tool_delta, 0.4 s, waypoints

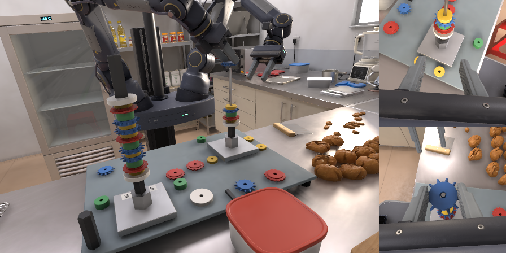R 113 73 716, 60 71 38, 53 0 -85, 41. L 225 151 816, -53 70 -48, -67 0 74, 48. Base. Camera 1213, -3 36 93, 100 8 0

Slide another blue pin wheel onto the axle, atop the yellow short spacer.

R450501551500500500490 L500500500500500500500 B500500500
